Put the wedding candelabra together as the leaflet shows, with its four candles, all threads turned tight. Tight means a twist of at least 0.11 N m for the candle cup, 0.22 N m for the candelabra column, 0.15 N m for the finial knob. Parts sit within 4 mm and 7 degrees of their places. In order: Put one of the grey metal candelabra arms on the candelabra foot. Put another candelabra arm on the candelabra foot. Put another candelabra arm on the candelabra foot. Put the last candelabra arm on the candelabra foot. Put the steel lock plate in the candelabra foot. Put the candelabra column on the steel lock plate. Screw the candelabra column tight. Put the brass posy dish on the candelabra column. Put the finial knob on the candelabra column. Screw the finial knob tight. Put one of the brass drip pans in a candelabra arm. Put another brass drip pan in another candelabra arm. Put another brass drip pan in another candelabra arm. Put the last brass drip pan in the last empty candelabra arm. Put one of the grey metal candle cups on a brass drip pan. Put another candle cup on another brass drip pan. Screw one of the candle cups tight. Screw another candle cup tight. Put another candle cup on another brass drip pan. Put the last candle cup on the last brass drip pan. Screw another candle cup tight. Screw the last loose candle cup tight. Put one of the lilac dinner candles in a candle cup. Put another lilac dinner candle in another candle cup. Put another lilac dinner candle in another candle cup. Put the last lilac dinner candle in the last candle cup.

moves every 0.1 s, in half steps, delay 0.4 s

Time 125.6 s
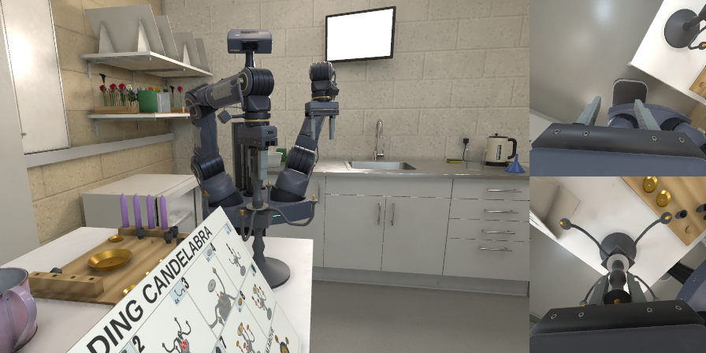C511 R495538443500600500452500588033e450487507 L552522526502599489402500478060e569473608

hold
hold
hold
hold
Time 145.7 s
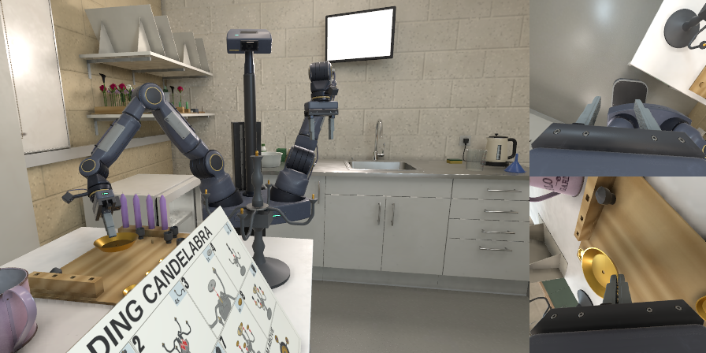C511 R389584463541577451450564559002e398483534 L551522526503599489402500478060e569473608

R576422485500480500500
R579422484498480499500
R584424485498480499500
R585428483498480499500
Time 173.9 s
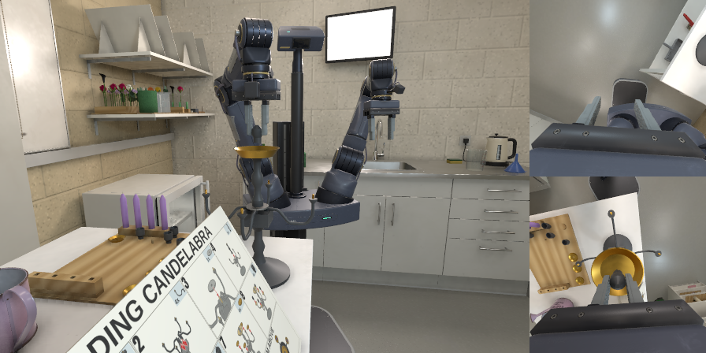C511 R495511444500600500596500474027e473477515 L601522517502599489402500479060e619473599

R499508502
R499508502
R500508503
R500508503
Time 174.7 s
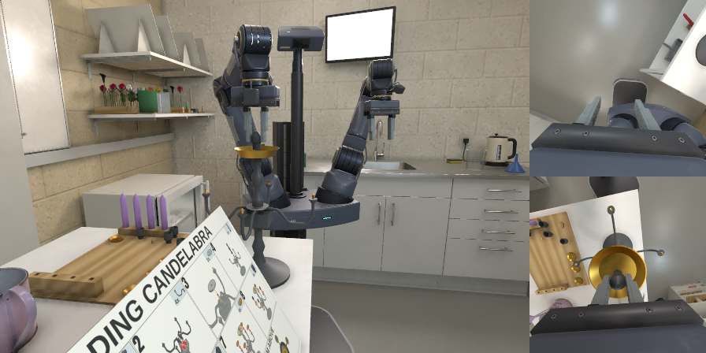C511 R495515442500600500596500474027e472477514 L601522517502599489402500479060e619473599

hold
R499498502
hold
hold
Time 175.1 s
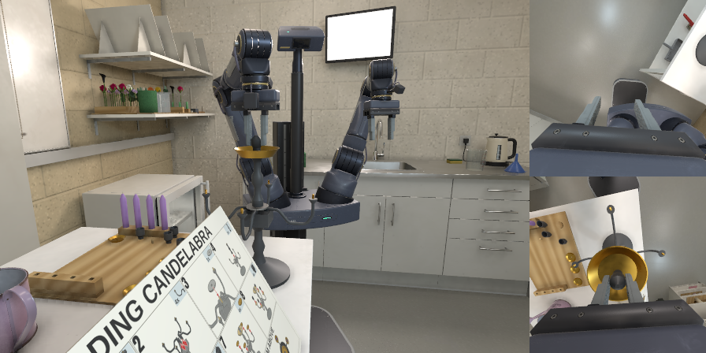C511 R495518442500600500597500474027e472477515 L601522517502599489402500479060e619473599

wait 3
R499498502500544500500
R499498502500590500500
R499498502500608500500
R499498502500608500500
R499498502500606500500
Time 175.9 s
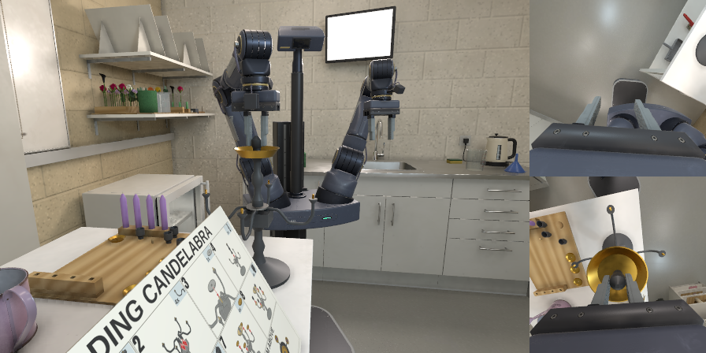C511 R495518443500600500596500471027e471477515 L601522517502599489402500479060e619473599

R499498502500608500500
R499498502500610500500
R500498500500608500500
R500498500500608500500
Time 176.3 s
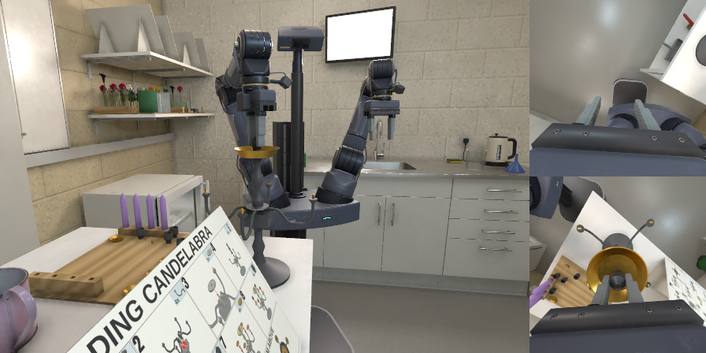C511 R495518443500600500546500411027e473476516 L601522517502599489402500479060e619473599

R500498500500606500500
R500498500500608500500
R500498500500608500500
R498498499500606500500
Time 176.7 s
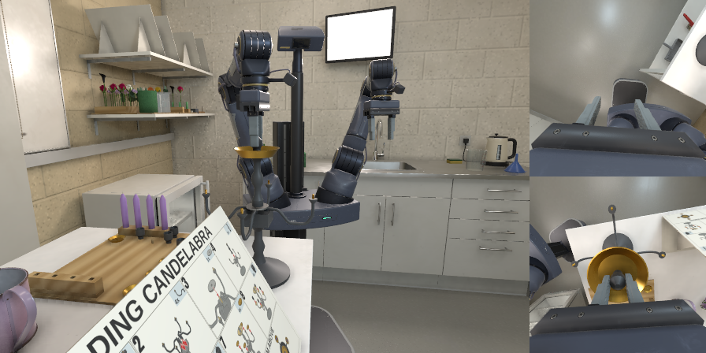C511 R495518443500600500467500406027e476475517 L601522517502599489402500479060e619473599

R498498499500610500500
R498498499500608500500
R498498499500608500500
R498498499500606500500
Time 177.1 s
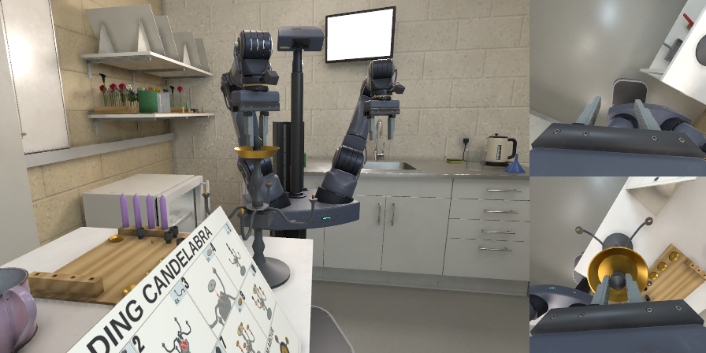C511 R495518443500600500409500458027e478475518 L601522517502599489402500479060e619473599

R498496499500610500500
R498496499500610500500
R497496500499606502500
R497496500499606502500
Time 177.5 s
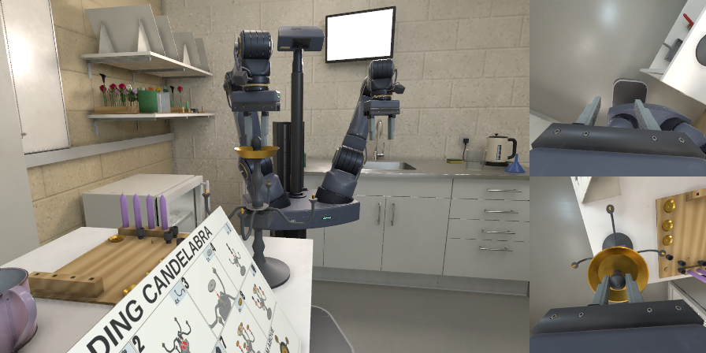C511 R495518443500600500407500537027e480474518 L601522517502599489402500479060e619473599

R497496500499610502500
R497496500499608502500
R497496500500608500500
R497496500500608500500
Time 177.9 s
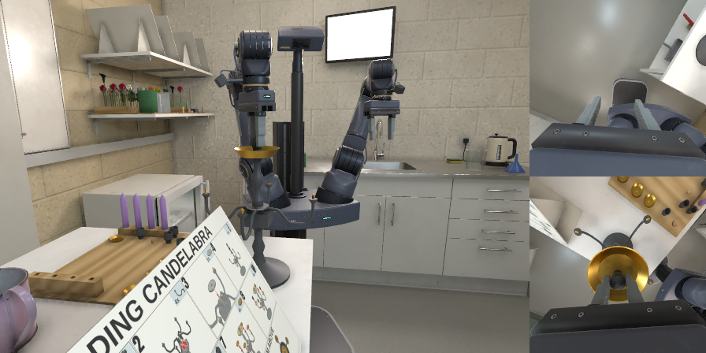C511 R495518443500600500463500593027e483473519 L601522517502599489402500479060e619473599

R497496500500602500511
R497496500500566500500
hold
hold
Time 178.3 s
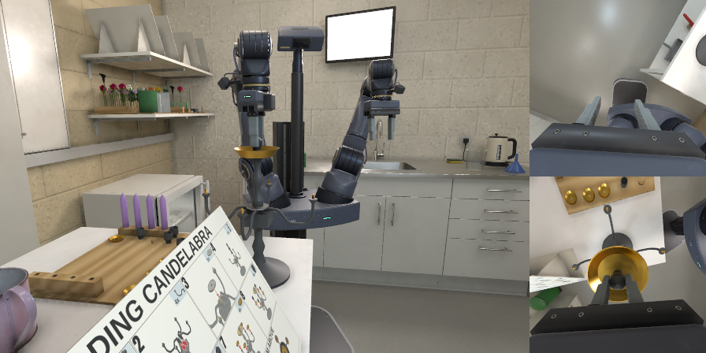C511 R495518443500600500541500591027e486473519 L601522517502599489402500479060e619473599

hold
hold
R499500504500492500500
R499500504500454500500
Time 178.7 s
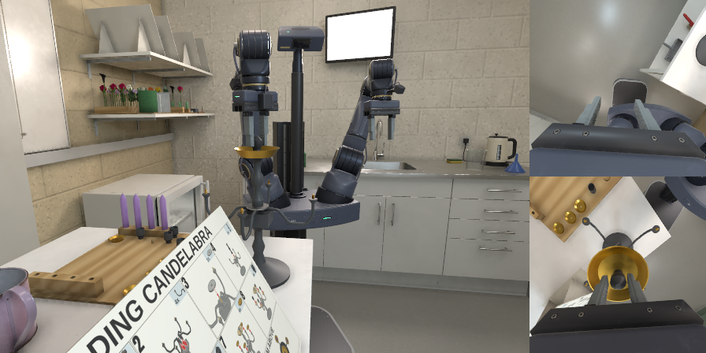C511 R495518442500600500573500569038e488472519 L601522517502599489402500479060e619473599

R500498503500412500500
R499498502500392500500
R499498502500390500500
R498498503500390500500
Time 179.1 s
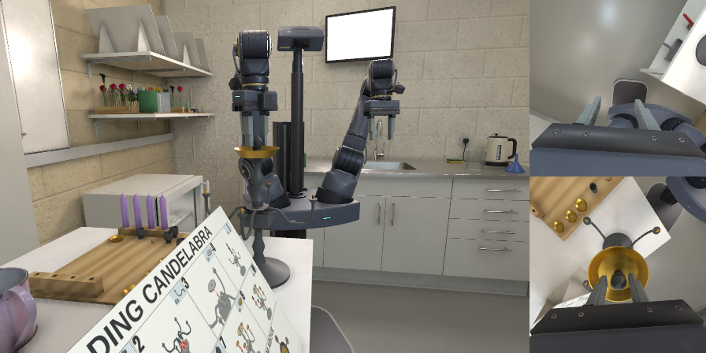C511 R495518442500600500568500573038e488473519 L601522517502599489402500479060e619473599

R500498503500390500500
R500500503500392500500
R499500502500388500500
R499498502500388500500
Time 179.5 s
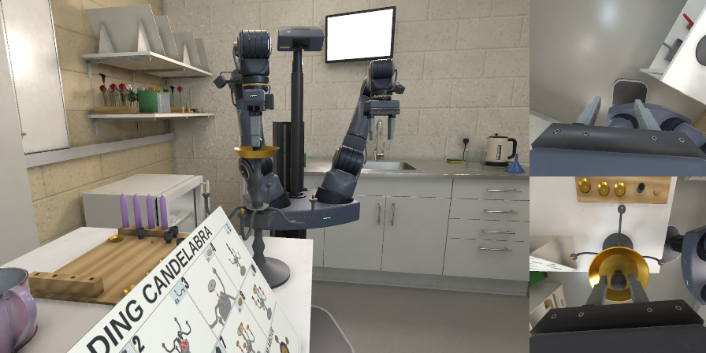C511 R495518442500600500495500600038e485473519 L601522517502599489402500479060e619473599

R500498503498390499500
R500498503498392499500
R498498503500388500500
R499498502500388500500
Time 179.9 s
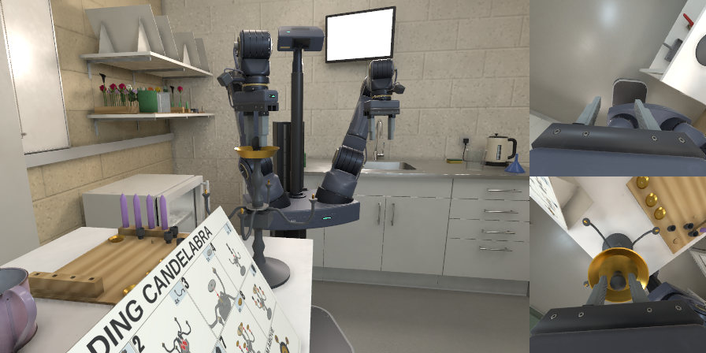C511 R495518442500600500423500564038e482474518 L601522517502599489402500479060e619473599

R500500503500390500500
R500500503499390502500
R499498502500388500500
R499498502500388500500
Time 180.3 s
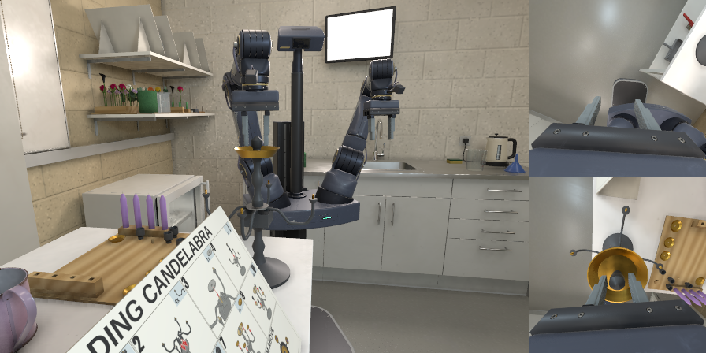C511 R495518442500600500401500487038e479474518 L601522517502599489402500479060e619473599

R499500502500392500500
R499498504500390500500
R499498504500390500500
R500498503498390499500
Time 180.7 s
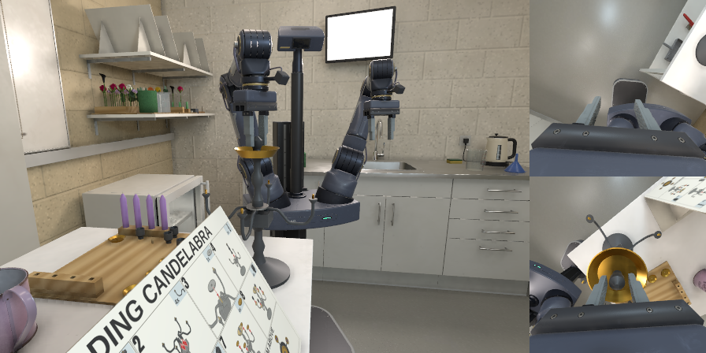C511 R495518442500600500443500418038e477475517 L601522517502599489402500479060e619473599

R500500503498392499500
R499498502500390500500
R499498502500388500500
R499500502500388500500
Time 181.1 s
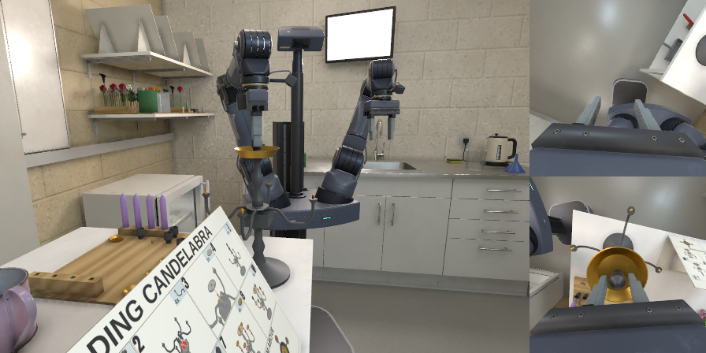C511 R495518443500600500522500403038e474476516 L601522517502599489402500479060e619473599

R500500503500396500500
R500498503500434500500
R500498503498476499500
hold
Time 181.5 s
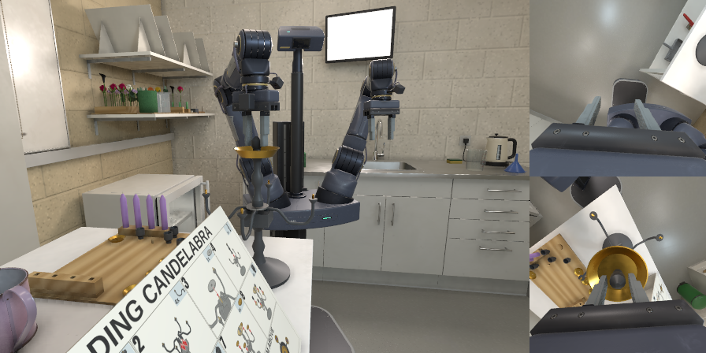C511 R495518442500600500587500450038e472477515 L601522517502599489402500479060e619473599

R499498504500500500481
hold
hold
hold
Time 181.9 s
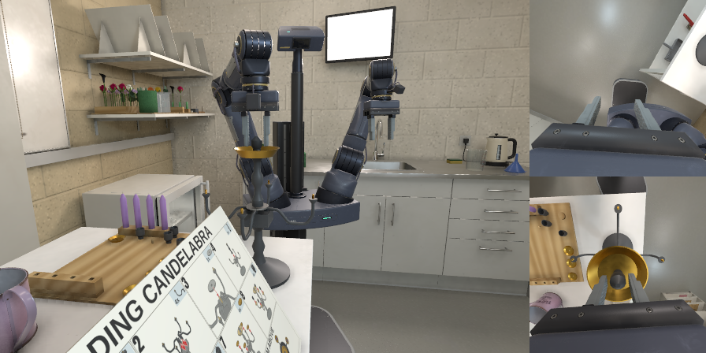C511 R495518442500600500599500488038e471478515 L601522517502599489402500479060e619473599

hold
hold
hold
R499498502
hold
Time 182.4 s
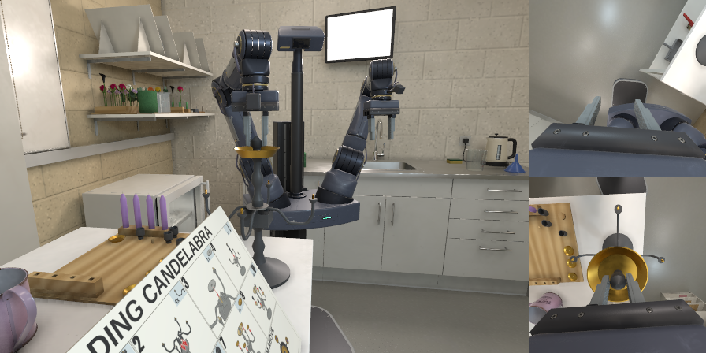C511 R495518443500600500599500488027e471478515 L601522517502599489402500479060e619473599

hold
R499498502500546500500
R499498502500594500500
R499498502500610500500
R499498502500608500500
R499498502500610500500
R499498502500610500500
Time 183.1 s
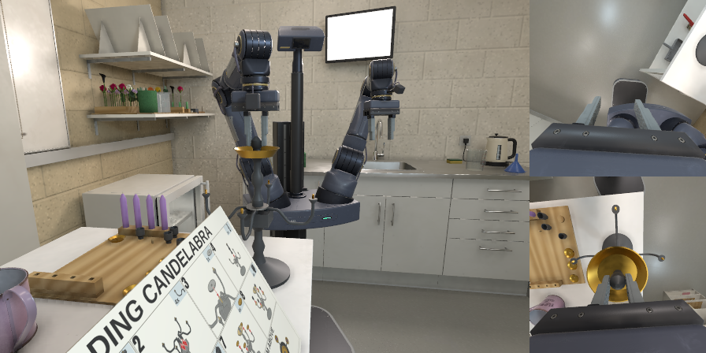C511 R495518443500600500597500475027e471478515 L601522517502599489402500479060e619473599

R499498502500610500500
R499498502500612500500
R499498502500614500500
R500498500500610500500
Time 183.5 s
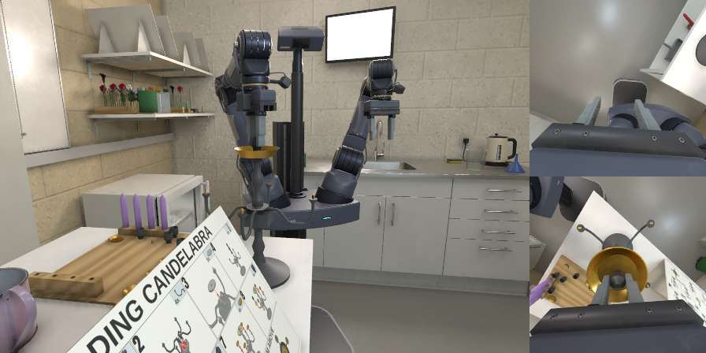C511 R495518443500600500547500412027e473476516 L601522517502599489402500479060e619473599

R500498500500612500500
R500498500500610500500
R500498500500612500500
R498498499501610498500
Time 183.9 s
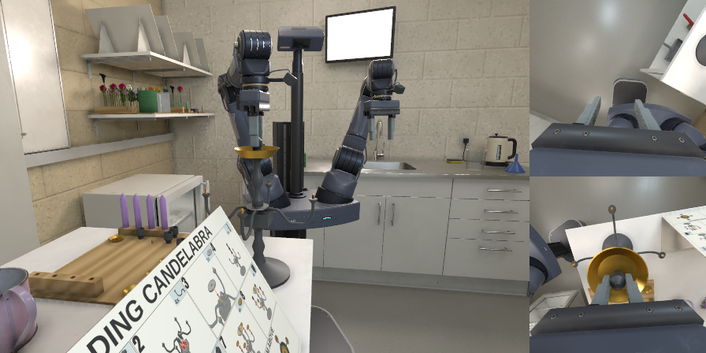C511 R495518443500600500467500406027e475475517 L601522517502599489402500479060e619473599

R498498499501612498500
R498498499500612500500
R498498499500610500500
R498498499500612500500
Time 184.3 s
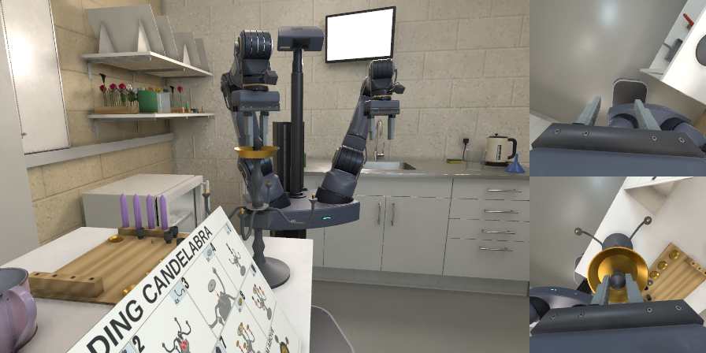C511 R495518443500600500408500461027e478474518 L601522517502599489402500479060e619473599

R498498499499610502500
R497498500499612502500
R497498500499612502500
R497498500499612502500
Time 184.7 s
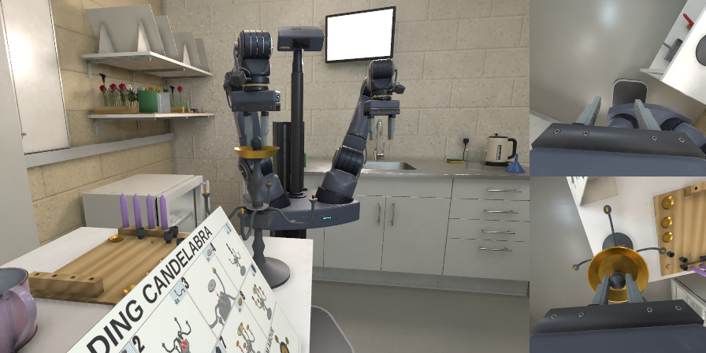C511 R495518443500600501409500542027e481474518 L601522517502599489402500479060e619473599

R497496500500610500500
R497496500500608500500
R497496500500610500500
R497496500502604501511
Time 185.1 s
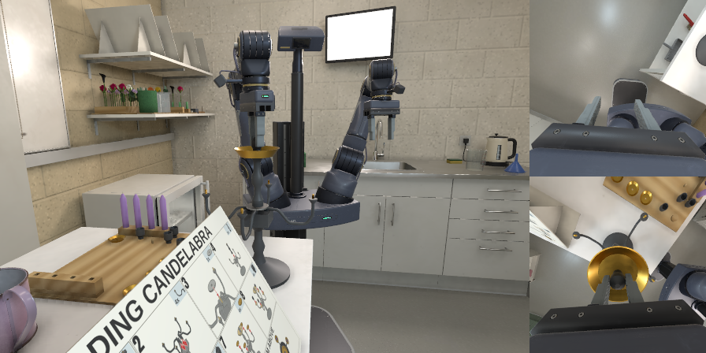C511 R495518443500600500470500595027e483473519 L601522517502599489402500479060e619473599

R497496500502564501500
R497496500500522500500
hold
hold
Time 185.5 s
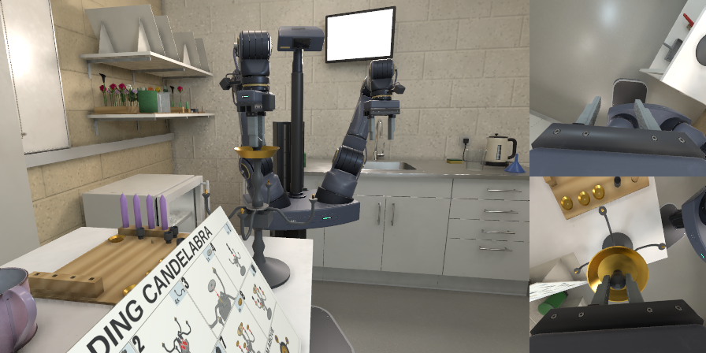C511 R495518443501600500550500587027e486473519 L601522517502599489402500479060e619473599

hold
R499500504500492500500
R499500504500454500500
R500498503500412500500
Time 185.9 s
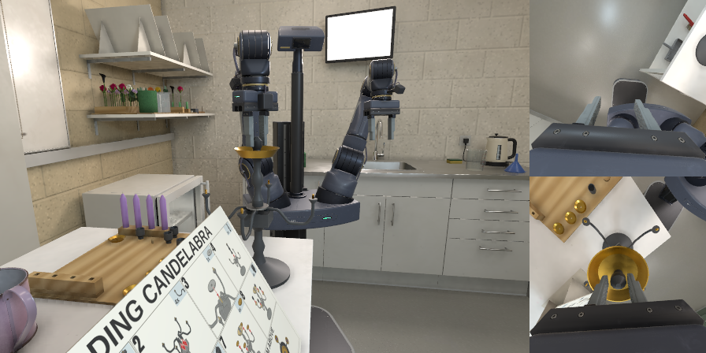C511 R495518442500600500573500569038e488473519 L601522517502599489402500479060e619473599

R499498502500394500500
R499498502500388500500
R500498503500390500500
R500500503498392499500
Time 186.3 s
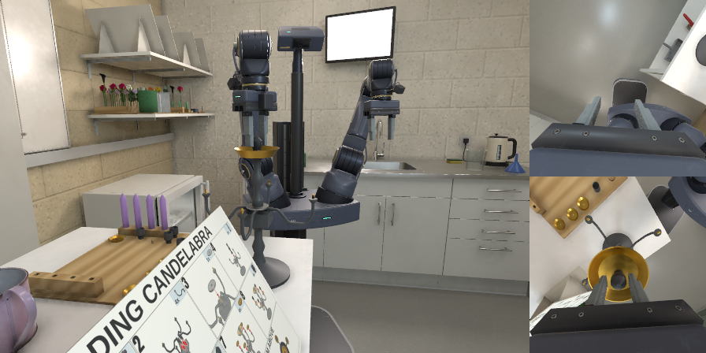C511 R495518442500600500562500579038e487473519 L601522517502599489402500479060e619473599

R499500502498392499500
R498498503500388500500
R499498504500390500500
R500498503500392500500
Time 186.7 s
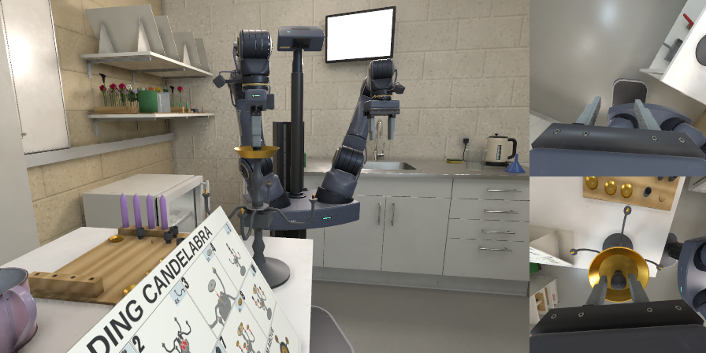C511 R495518442500600500485500599038e484473518 L601522517502599489402500479060e619473599

R499498502499388502500
R500498503500390500500
R500500503500388500500
R499500502500390500500
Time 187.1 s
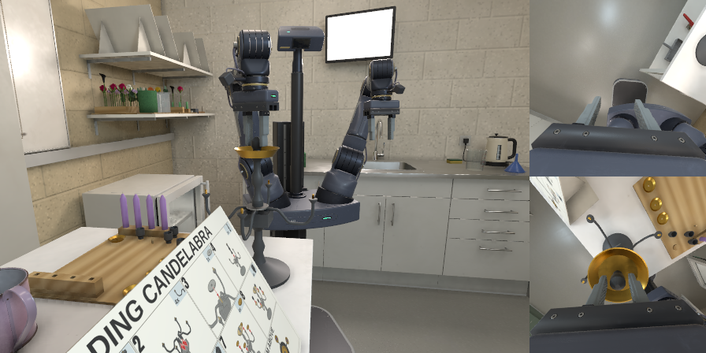C511 R495518443500600500418500557038e481474518 L601522517502599489402500479060e619473599

R499498502500388500500
R500498503500390500500
R500498503500390500500
R499498502500390500500
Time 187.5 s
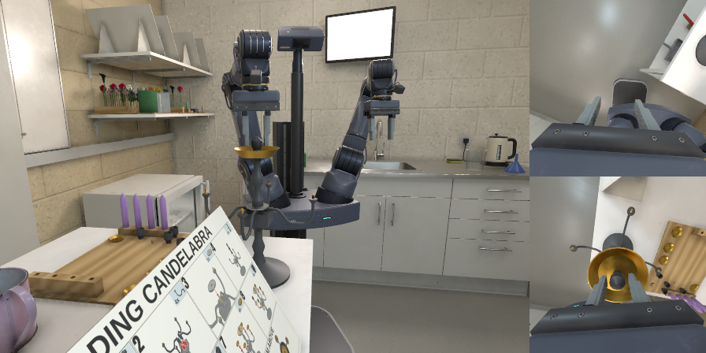C511 R495518443500600500403500477038e478474517 L601522517502599489402500479060e619473599

R499500502500390500500
R500500503498392499500
R499498504498390499500
R498498503500392500500
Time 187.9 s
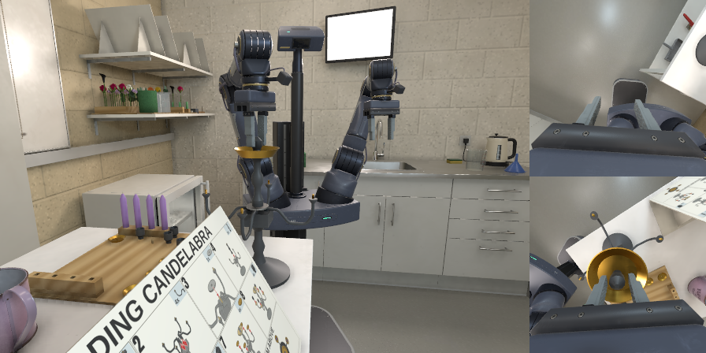C511 R495518442500600500452500412038e476475517 L601522517502599489402500479060e619473599

R499498502500392500500
R500500500500390500500
R500498503500390500500
R499498504498396499500
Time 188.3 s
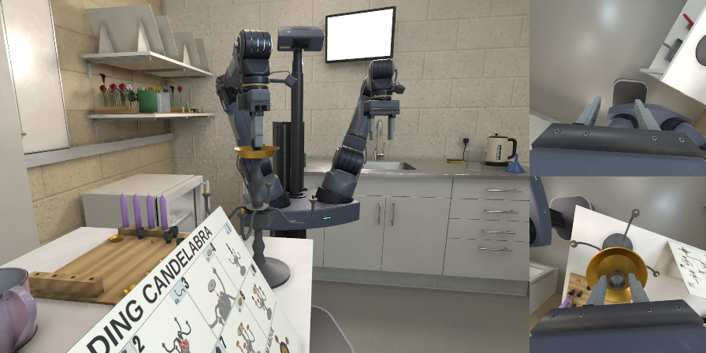C511 R495518443500600500533500406038e473476516 L601522517502599489402500479060e619473599

R500498503498436499500
R499498502500478500500
hold
R500500503500500500481
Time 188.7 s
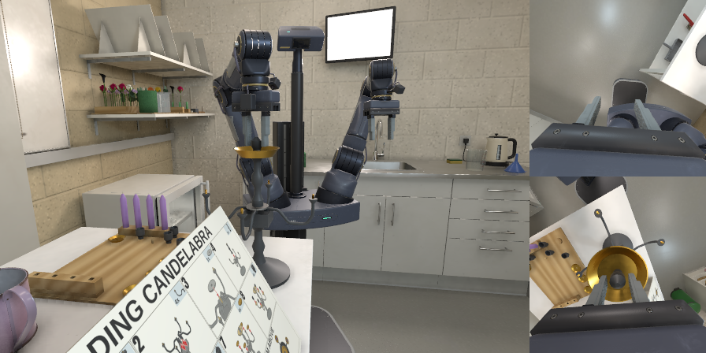C511 R495518442500600501592500460038e472478515 L601522517502599489402500479060e619473599

hold
hold
hold
hold
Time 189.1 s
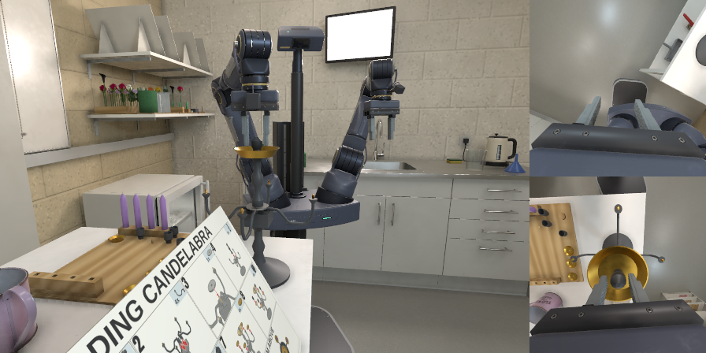C511 R495518442500600500599500488038e471478514 L601522517502599489402500479060e619473599

hold
hold
R498498503499500502490
hold
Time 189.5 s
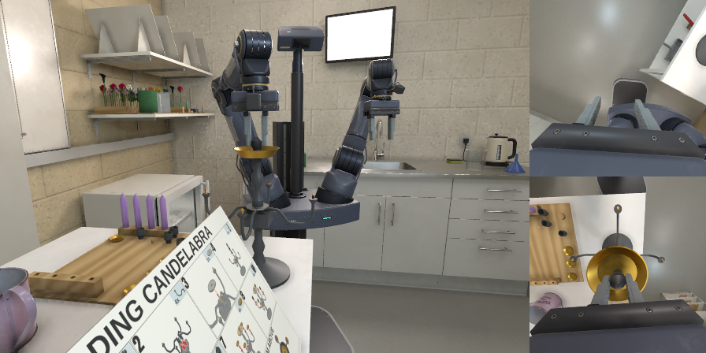C511 R495518442500600500599500488027e471478514 L601522517502599489402500479060e619473599

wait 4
R499498502500546500500
R499498502500592500500
R499498502500610500500
R499498502500610500500
R499498502500612500500
R500498503500608500500
R500498503500610500500
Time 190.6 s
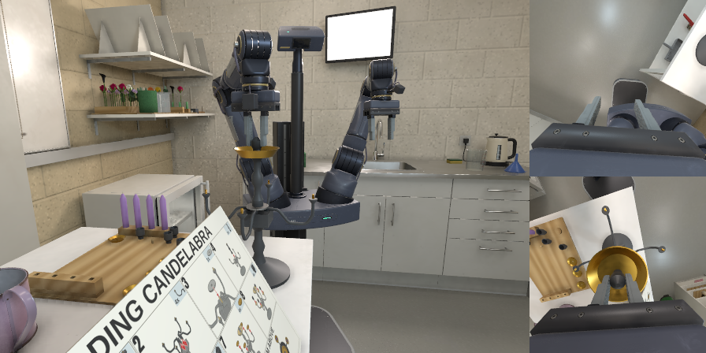C511 R495518442500600500589500455027e472477515 L601522517502599489402500479060e619473599

R499498502500612500500
R500498500500610500500
R500498500500610500500
R500498500500612500500
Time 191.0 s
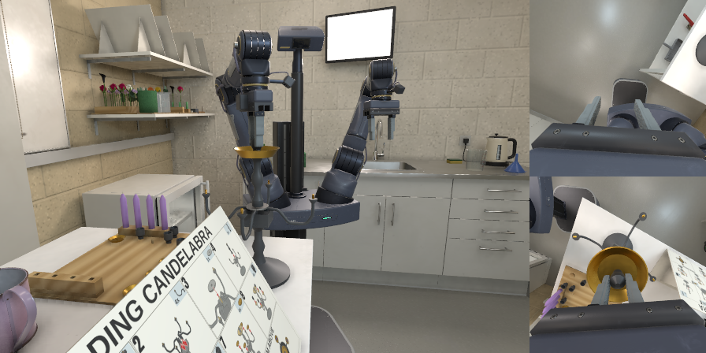C511 R495518443500600500528500404027e474476516 L601522517502599489402500479060e619473599

R500498500501608498500
R500498500501612498500
R498498499500610500500
R498498499500612500500
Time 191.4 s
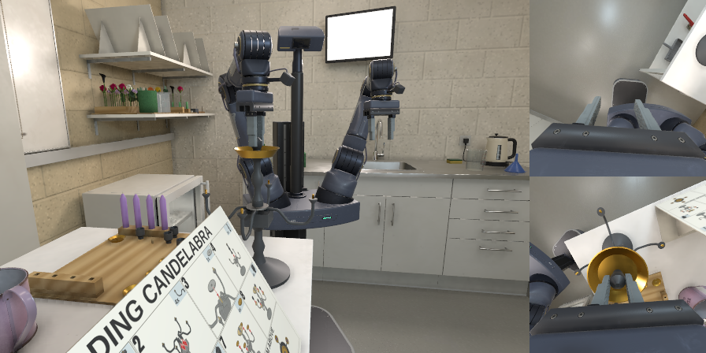C511 R495518443500600500447500415027e476475517 L601522517502599489402500479060e619473599

R498496499500610500500
R498496499500610500500
R498496499500610500500
R498496499499610502500
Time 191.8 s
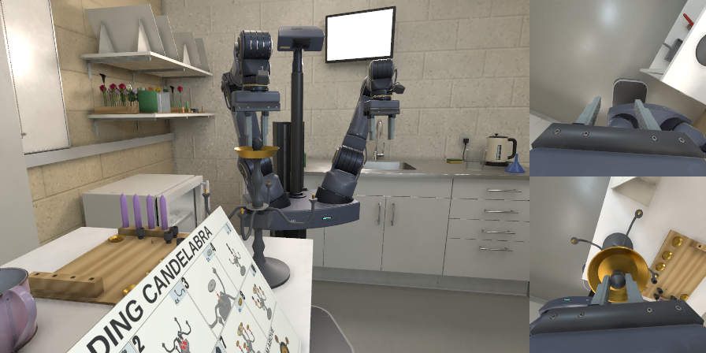C511 R495518443500600500402500482027e478474518 L601522517502599489402500479060e619473599

R497496498499610502500
R496496499499610502500
R496496499499610502500
R496496499499610502500
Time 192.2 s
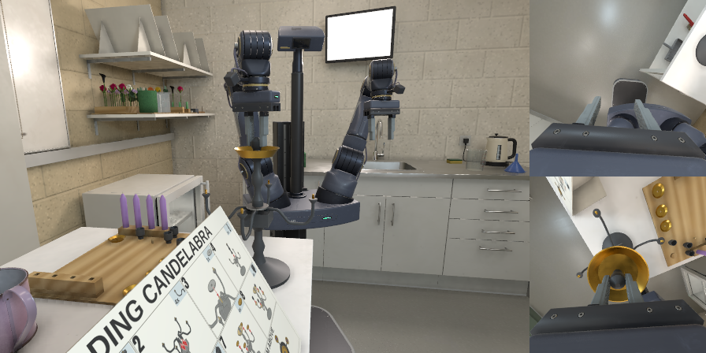C511 R495518443500600501420500560027e481474518 L601522517502599489402500479060e619473599

R497496500499610502500
R497496500500612500500
R496496502500604500511
R496496502502564501500
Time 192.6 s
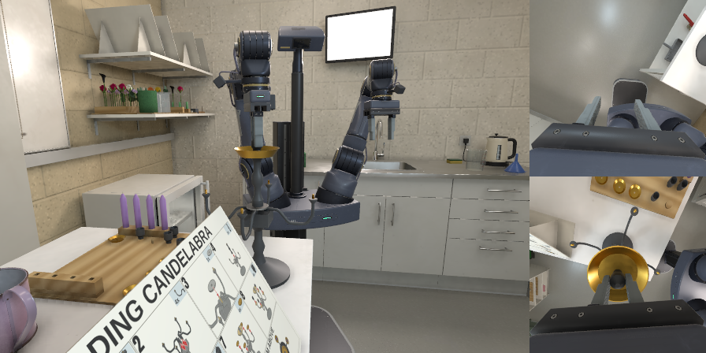C511 R495518443501600500491500600027e484473519 L601522517502599489402500479060e619473599

R496496502502524501500
hold
R500500503500492500500
R500500503500456500500
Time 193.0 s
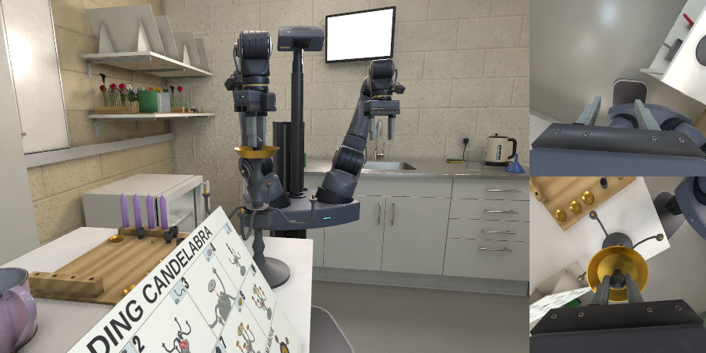C511 R495518443501600500565500576027e487472520 L601522517502599489402500479060e619473599

R499498502500418500500
R499498502500400500500
R500498503500398500500
R499500504500396500500
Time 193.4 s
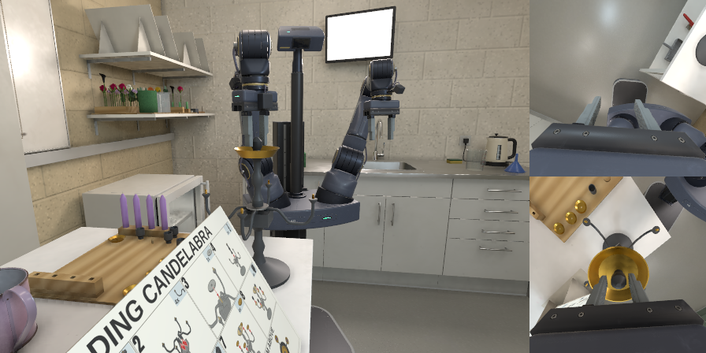C511 R495518442500600500571500570038e487473519 L601522517502599489402500479060e619473599

R500500503500396500500
R499498502500396500500
R499498502500398500500
R500498503500396500500
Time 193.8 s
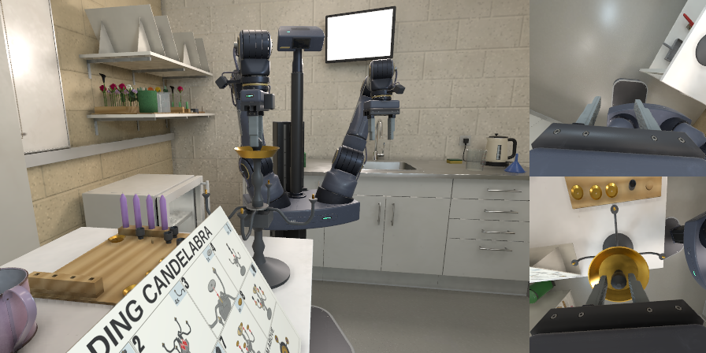C511 R495518442500600500511500599038e485473519 L601522517502599489402500479060e619473599

R500498503500398500500
R498498503500396500500
R499500502500396500500
R499500502500396500500
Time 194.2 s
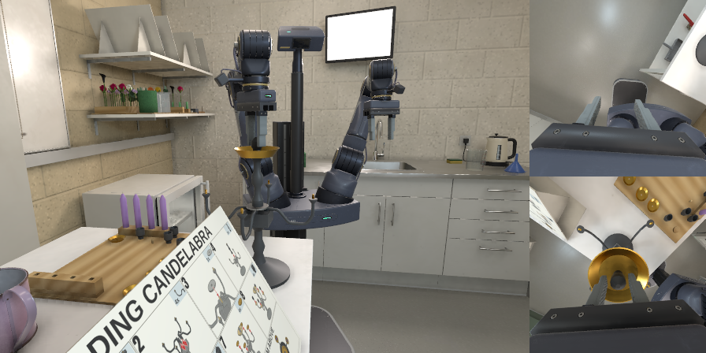C511 R495518442500600500438500578038e482474518 L601522517502599489402500479060e619473599

R500498503500396500500
R500498503500398500500
R500498503500396500500
R499498502500398500500
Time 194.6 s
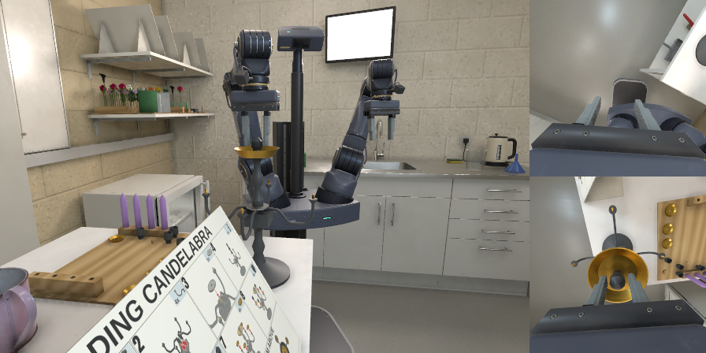C511 R495518442500600500401500513038e479474518 L601522517502599489402500479060e619473599

R498498503500396500500
R499500504500396500500
R500500503500396500500
R499498502500398500500
